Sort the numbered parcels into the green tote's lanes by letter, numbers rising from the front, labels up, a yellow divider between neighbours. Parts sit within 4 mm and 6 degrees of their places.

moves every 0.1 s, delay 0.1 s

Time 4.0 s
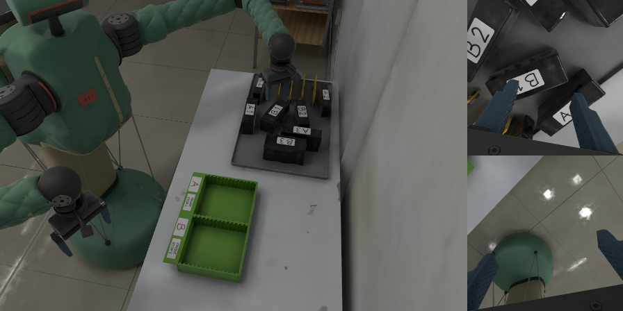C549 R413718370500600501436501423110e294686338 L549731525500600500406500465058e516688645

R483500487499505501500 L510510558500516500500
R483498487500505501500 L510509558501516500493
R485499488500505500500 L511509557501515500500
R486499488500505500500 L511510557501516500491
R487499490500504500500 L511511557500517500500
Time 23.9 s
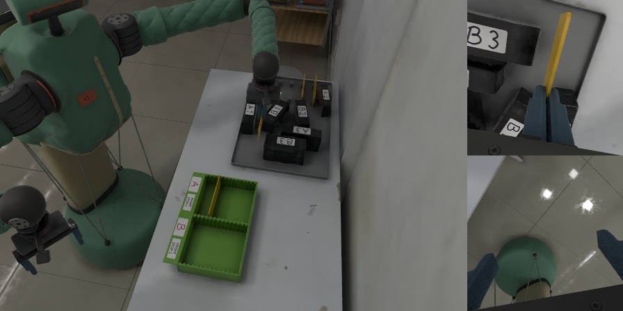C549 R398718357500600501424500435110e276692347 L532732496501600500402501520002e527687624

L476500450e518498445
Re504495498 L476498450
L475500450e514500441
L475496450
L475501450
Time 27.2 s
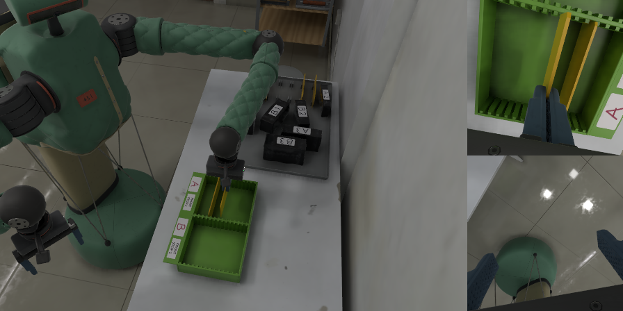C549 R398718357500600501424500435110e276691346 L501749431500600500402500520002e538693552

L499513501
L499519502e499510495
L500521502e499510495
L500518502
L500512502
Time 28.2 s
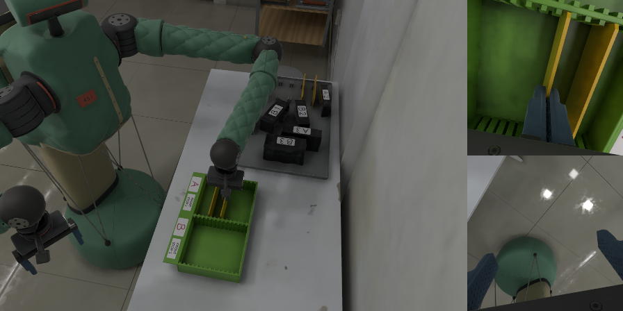C549 R398718357500600501424500435110e276691346 L501761431500600500402500520002e538699552

hold
hold
L499497500
L499491501
L500484502
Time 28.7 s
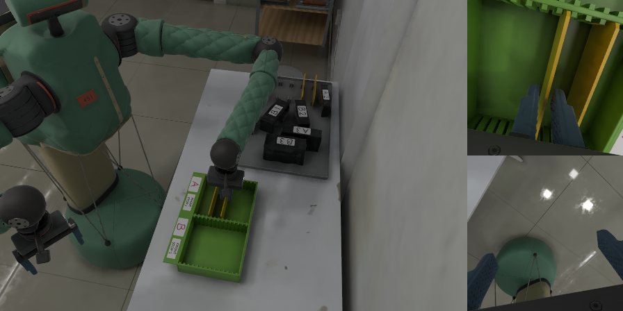C549 R398718357500600501424500435110e276691346 L501761431500600500402500520015e538699552

L502473505
L505466510
L513465524e503484520
L520472538500500500503e503487537
Re503496499 L526481547e502492546
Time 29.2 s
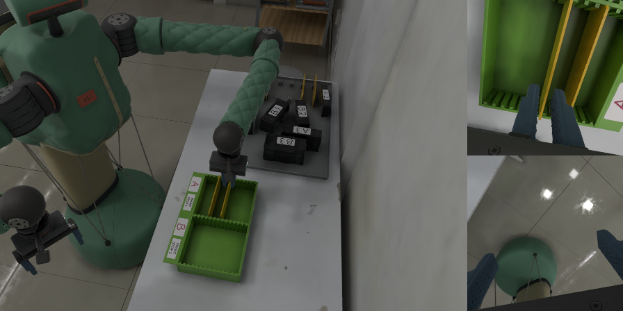C549 R398718357500600501424500435110e276691346 L505747437501600500402501520015e538692557

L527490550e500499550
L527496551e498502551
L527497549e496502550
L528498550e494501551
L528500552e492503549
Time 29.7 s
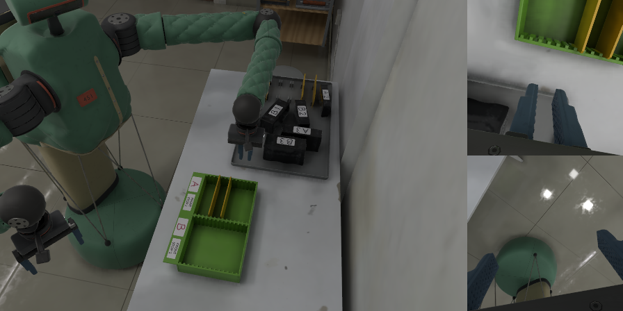C549 R398718357500600501424500435110e276691347 L519743462500600499402501520018e538690585

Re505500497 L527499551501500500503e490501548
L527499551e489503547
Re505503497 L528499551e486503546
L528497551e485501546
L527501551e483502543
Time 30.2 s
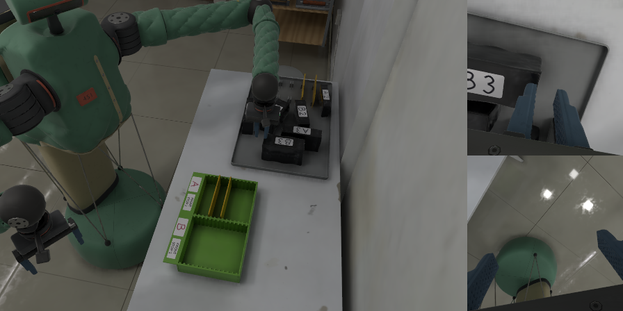C549 R398718357500600500424500435110e276690347 L534743488500600500402500520021e532690612

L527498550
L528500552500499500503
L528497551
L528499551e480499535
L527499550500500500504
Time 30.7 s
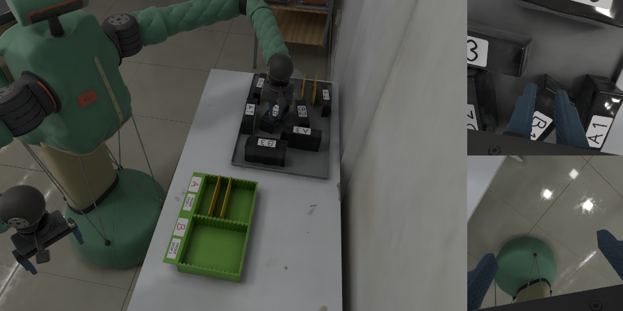C549 R398718357500600501424500435110e276692346 L548743514500600500402500520024e522691635

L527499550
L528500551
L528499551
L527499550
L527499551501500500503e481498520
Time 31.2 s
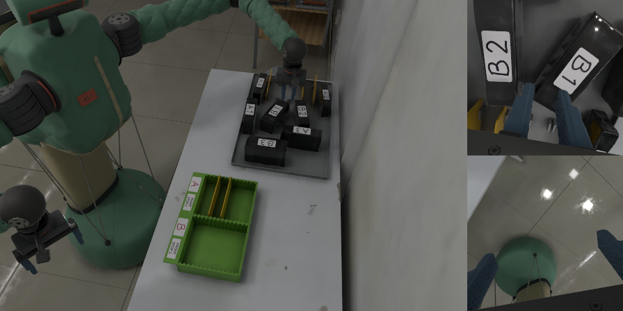C549 R398718357500600500424500435110e276692346 L563743539500600499402500520025e510692653

L528499551
L528499551500500499500
L527502550
L526505548
L524508545
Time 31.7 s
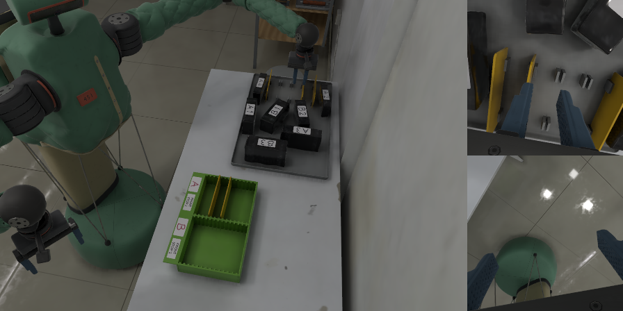C549 R398718357500600500424500435110e276691346 L577744565500600499402500520028e500692664

L518511533
L512514524
L505513511
L501508504
hold
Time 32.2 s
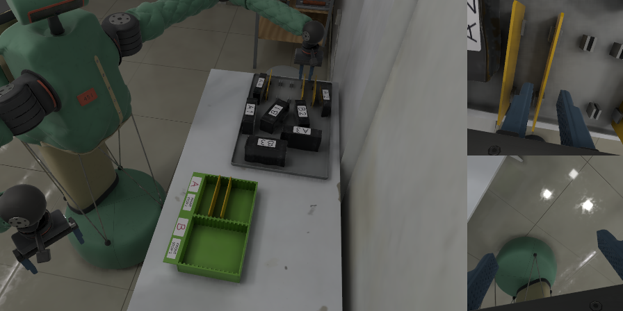C549 R398718357500600500424500435110e276691346 L585751578500600499402500520028e496693668

hold
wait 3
L499499499
L499499498
hold
hold
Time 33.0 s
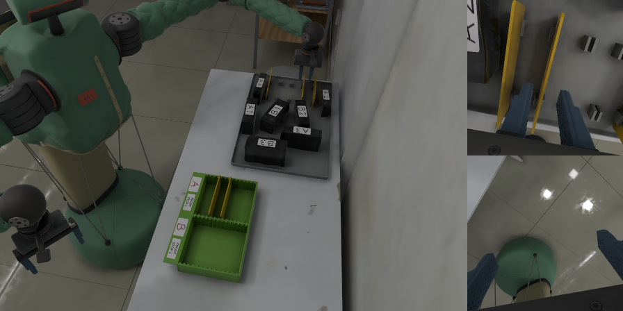C549 R398718357500600500424500435110e276691346 L584752578500600500402500520028e496693668

hold
L499504500
L498510500
L498516501
L498517501
L499516500
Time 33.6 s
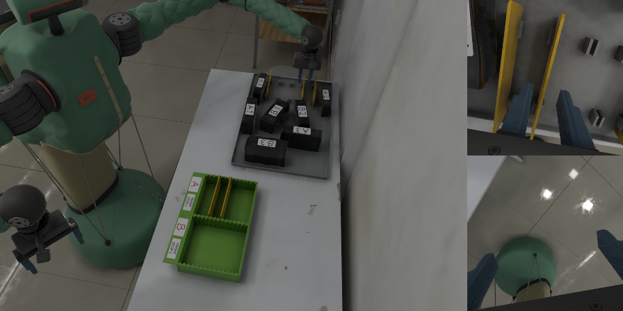C549 R398718357500600500424500435110e276691346 L584756577500600500402500520028e496694668

L499512500e505500496
L499506500e505498496
L499500500500500500500
hold
L499498500500500500472
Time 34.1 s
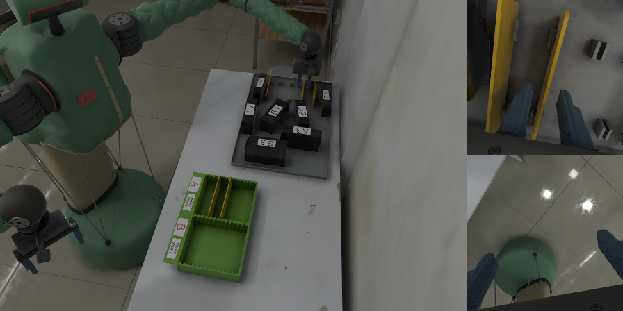C549 R398718357500600500424500435110e276691346 L584762578500600500402500520028e496694668

hold
hold
hold
hold
hold
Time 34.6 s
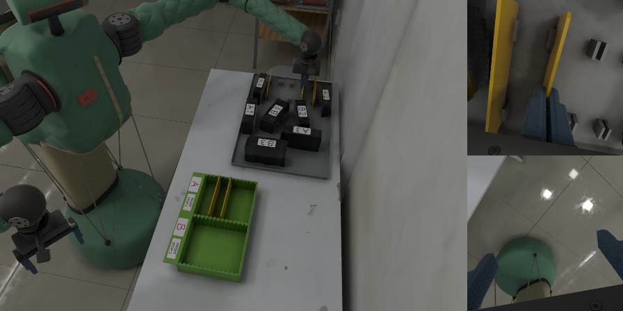C549 R398718357500600500424500435110e276691346 L584762577500600500402500520002e496694668

L499497500
L499491500
L499483500
L499472500
L499462500
L499451500
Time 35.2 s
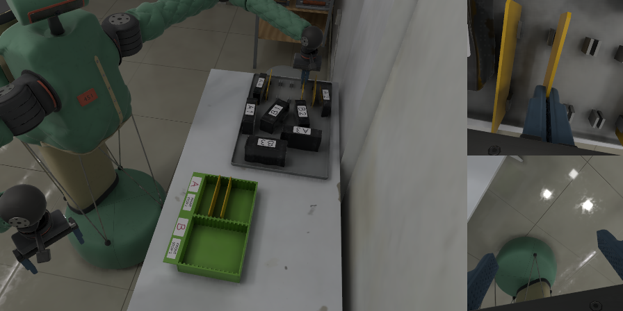C549 R398718357500600500424500435110e276691346 L584754577500600500402500520002e496693668

L497448496
L490455480
L482469464
L478481452e520493479
L476489450
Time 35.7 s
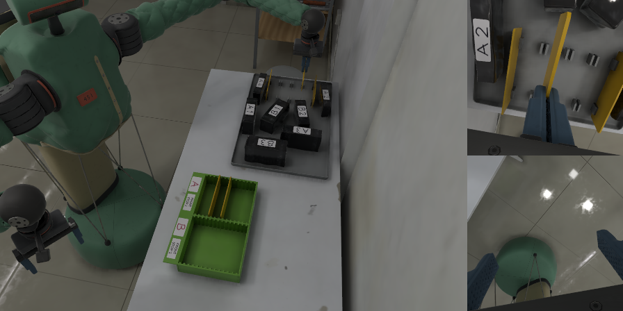C549 R398718357500600500424500435110e276691346 L579733568500600500402500520002e499691666

L475495448
L475498449
L475499449
L475499450e524496469
L475499449
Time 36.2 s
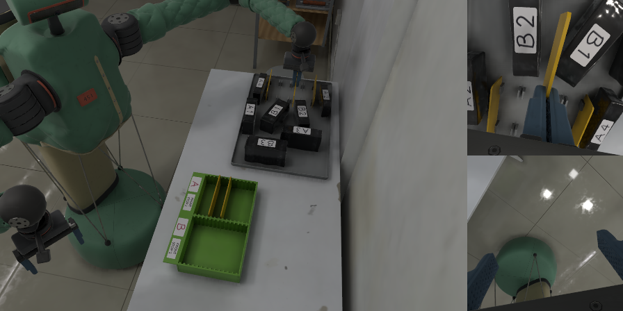C549 R398718357500600500424500435110e276691346 L567732541500600500402500520002e509689654

L476498448
L475499449
L475499449
L476499450e523496460
L476498450
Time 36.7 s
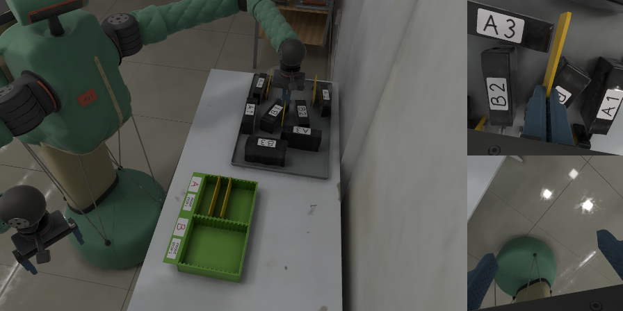C549 R398718357500600500424500435110e276691346 L555732514500600500402500520002e520688638

L475498449
L475499450
L476499449e520499450
L476499449e518496449
L475498449e516495449
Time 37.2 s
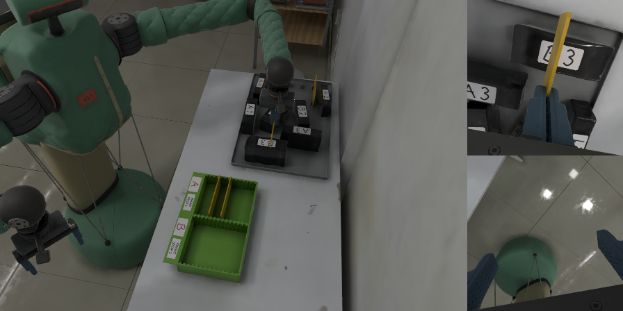C549 R398718357500600501424500435110e276691347 L542732488500600500402500520002e531687616

L475499449
L476498450
L476499450
L476499451e508500447
L475499450e506499444
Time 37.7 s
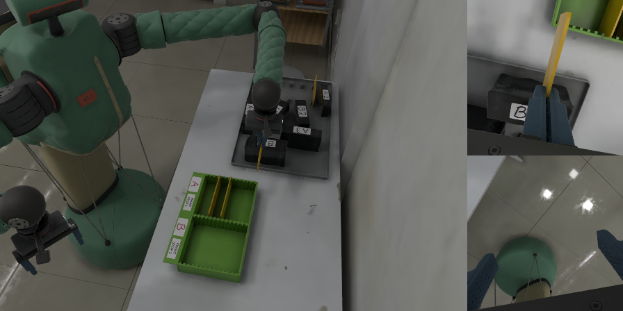C549 R398718357500600501424500435110e276691346 L530732461500600500402500520002e537685590

L475500450e503498441
Re505500498 L475503450e501502442
L478508452e499505444
L480512457
L485519470
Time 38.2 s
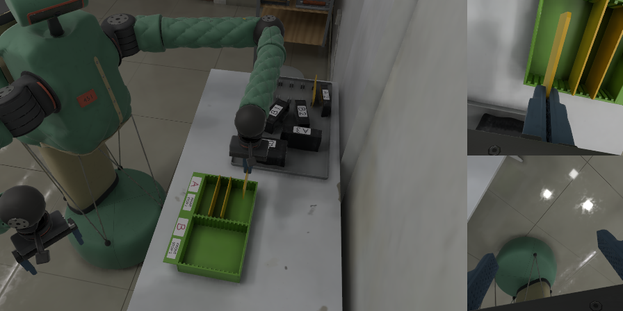C549 R398718357500600501424500435110e276691346 L518734435500600500402500520002e538684562

L490518482
L495515492
L498509498
hold
hold
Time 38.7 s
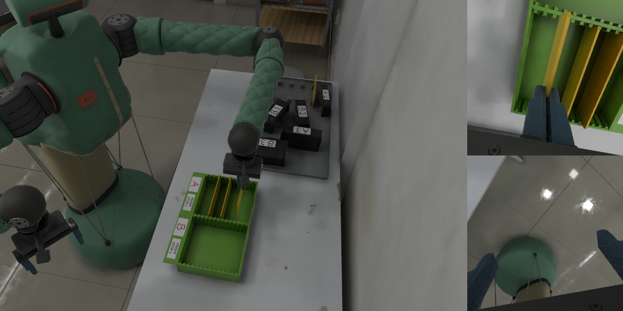C549 R398718357500600500424500435110e276692346 L514742428500600500402500520002e538689552

hold
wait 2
L500499503
hold
L500498503
hold
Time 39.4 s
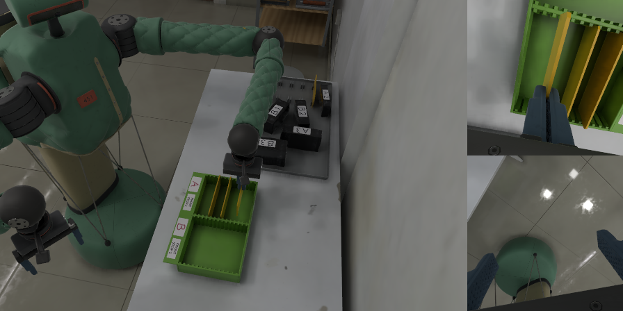C549 R398718357500600501424500435110e276692346 L514743428500600500402500520002e538689553

hold
hold
L499505501
L499512501
L500516501
L500515501
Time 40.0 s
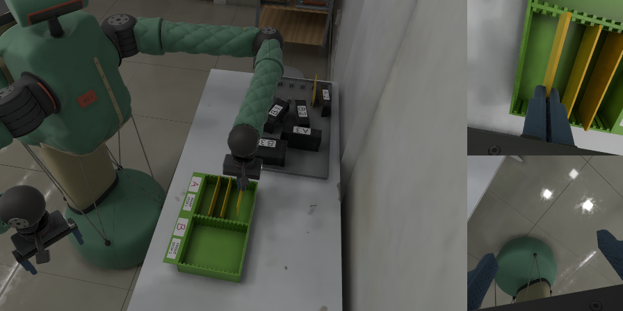C549 R398718357500600501424500435110e276692346 L514745428500600500402500520002e538690553

L499514502e500506496
L499513502
L500517501
L500524501
L500522501
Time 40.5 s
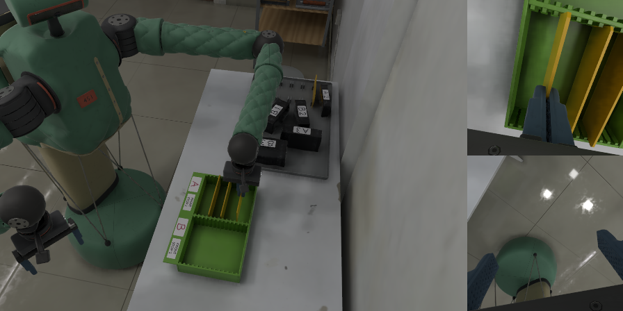C549 R398718357500600501424500435110e276692346 L514753428500600500402500520002e538694553

L500516501
L499507502
L499501502
hold
hold
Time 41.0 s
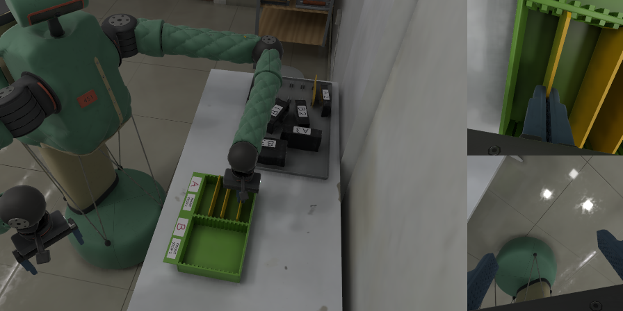C549 R398718357500600501424500435110e276692346 L514761428500600500402500520002e538698553

L500499501500500500513
hold
hold
hold
L500497501
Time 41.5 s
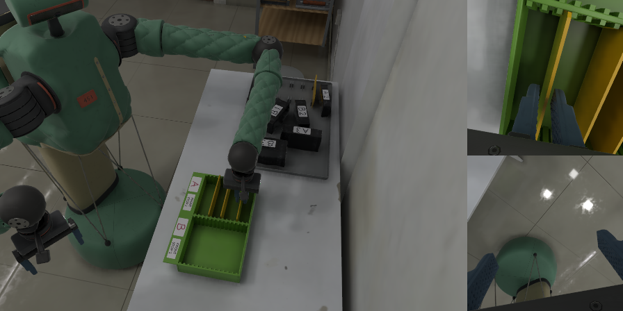C549 R398718357500600501424500435110e276692346 L514761428500600500402500520015e538698553

L500491501
L500484502
L501473505
L505465511e501483506
L512466524e501483519
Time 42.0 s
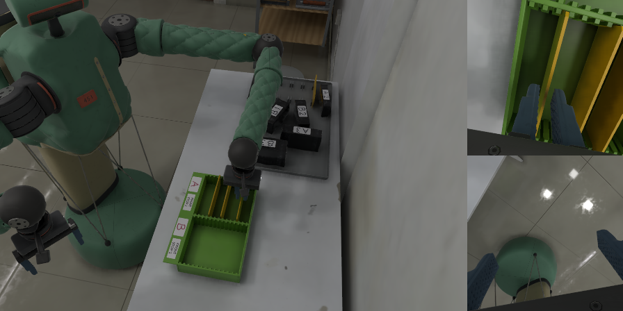C549 R398718357500600501424500435110e276692346 L514755429500600500402500520015e538696553

L520472538e503489534
Re504499498 L525483547e501495544
L527490550e500497546
L528497551e498502547
Re504499498 L528496551e496502547
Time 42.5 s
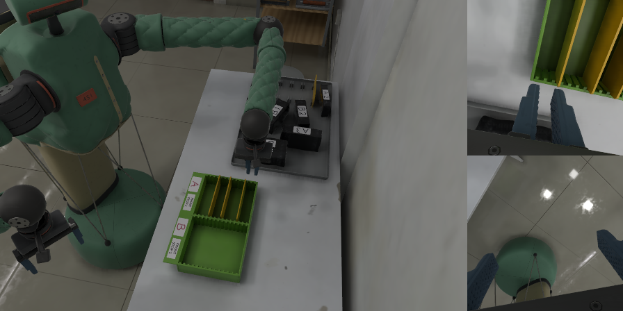C549 R398718357500600500424500435110e276691346 L524744447500600500402500520015e539689573

L526498550e495504544
L527498551e493500546
L528500552
L528498550
L528498551
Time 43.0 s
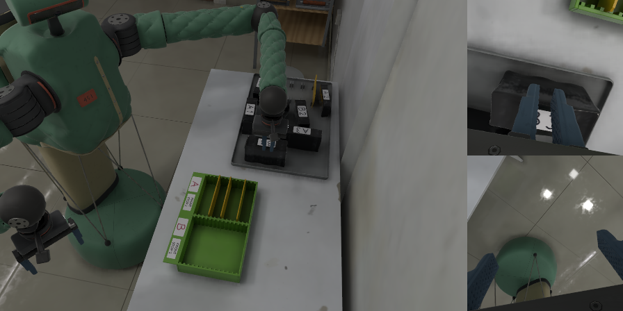C549 R398718357500600500424500435110e276692347 L539743473500600500402500520015e535690599

L527499552e487502542
L526499550e487500537
Re505498497 L528499551e485500537
L528500551e485503535
L527499551e484502533
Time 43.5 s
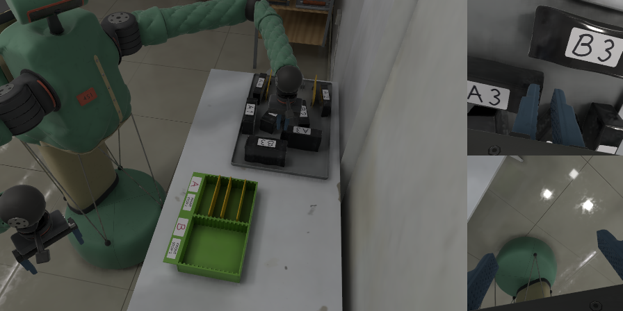C549 R398718357500600500424500435110e276690347 L553743498500600500402500520015e528690623

L528497552
L528499552
L527499551
L528500552e484499525
L528499551
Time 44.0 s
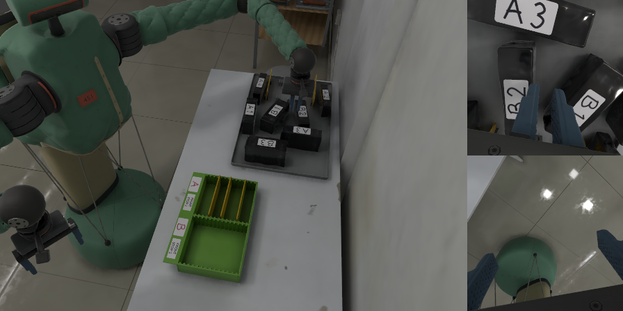C549 R398718357500600501424500435110e276692347 L568743524500600500402500520015e518691641

L527498551
L527499551
L527499550500500500497
L527500550
L527502550e489500512
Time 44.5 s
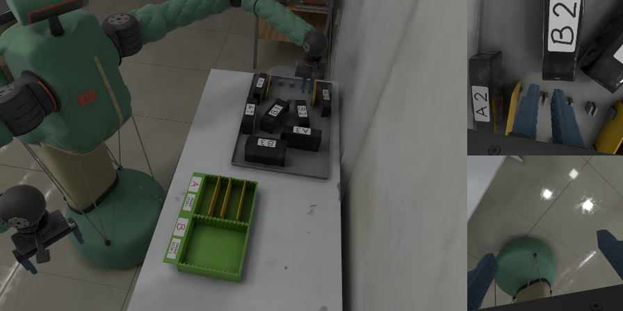C549 R398718357500600500424500435110e276692347 L582743550500600499402500520015e510692653

L526505548e491500511
L524508544e493501508
L518512535e496503505
L512514523
L505512512
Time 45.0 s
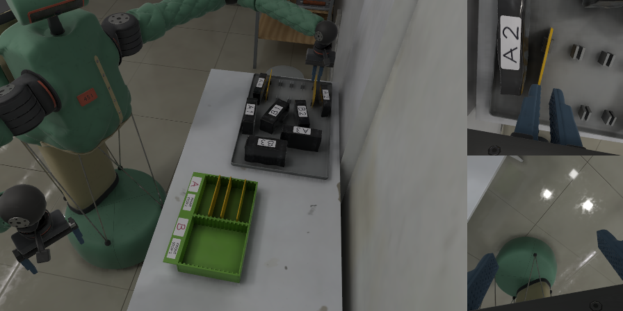C549 R398718357500600500424500435110e276691347 L595747573499600499402499520012e504692660

L501507504
L499502500
hold
L499499500
hold
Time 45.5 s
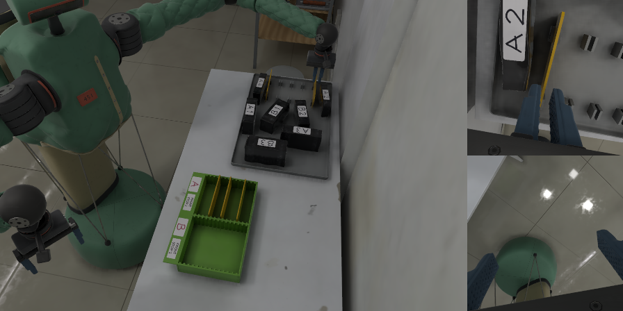C549 R398718357500600500424500435110e276691346 L597752576500600500402500520012e503693661

hold
hold
L499498499
L499498498
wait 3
L497502497
L495506494
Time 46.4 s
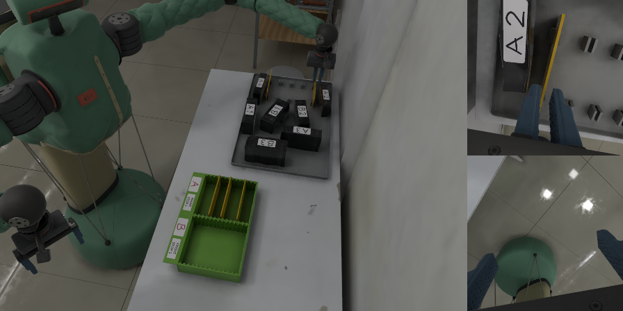C549 R398718357500600500424500435110e276691347 L597752575500600500402500520012e504693661

L496513494
L498517498
L499518500
L499513501
L499507500
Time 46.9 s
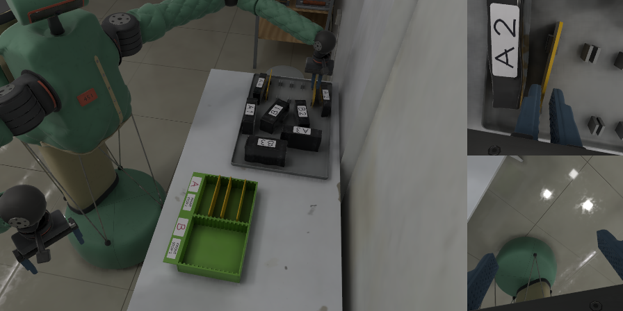C549 R398718357500600500424500435110e276691346 L596759573500600500402500520012e504695660

L499501500
hold
L499498500500500499488
hold
hold
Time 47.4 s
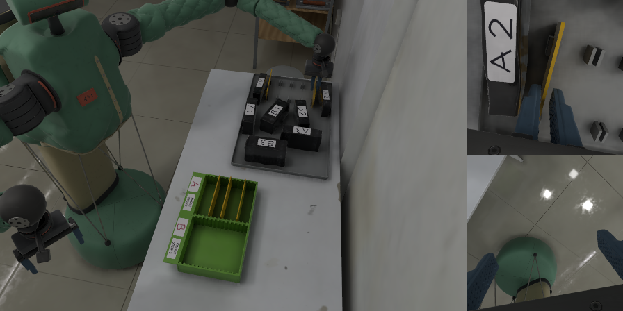C549 R398718357500600500424500435110e276691347 L596761573500600500402500520012e504695660

hold
L499497500
L499492500
L499484500
L499472500
